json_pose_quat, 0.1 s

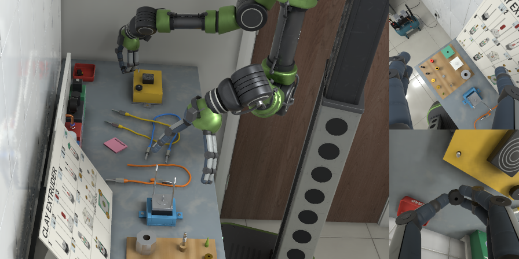R 612 -186 78, 10 3 -99, -78 63 -5, 13, tips 0 -15 143, 12 15 146, -12 16 146. L 249 584 364, 23 51 -83, 91 -42 0, 126, tips 0 75 145, 12 -74 147, -12 -74 147. Base. Camera 91 1661 1281, 10 -79 -60, -97 -21 12
{"right": {"position": [0.612, -0.186, 0.078], "rotation": [0.051, -0.431, 0.901, -0.006], "gripper": 0.013, "thumb": [0.000, -0.015, 0.143], "index": [0.012, 0.015, 0.146], "middle": [-0.012, 0.016, 0.146]}, "left": {"position": [0.249, 0.584, 0.364], "rotation": [0.157, -0.806, -0.515, -0.245], "gripper": 0.126, "thumb": [0.000, 0.075, 0.145], "index": [0.012, -0.074, 0.147], "middle": [-0.012, -0.074, 0.147]}, "base": [0.000, 0.000, 0.000]}

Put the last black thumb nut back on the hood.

{"right": {"position": [0.584, -0.211, 0.109], "rotation": [0.037, -0.572, 0.820, -0.014], "gripper": 0.000, "thumb": [0.000, 0.016, 0.125], "index": [0.012, -0.015, 0.130], "middle": [-0.012, -0.013, 0.131]}, "left": {"position": [0.248, 0.584, 0.364], "rotation": [0.157, -0.806, -0.515, -0.246]}}
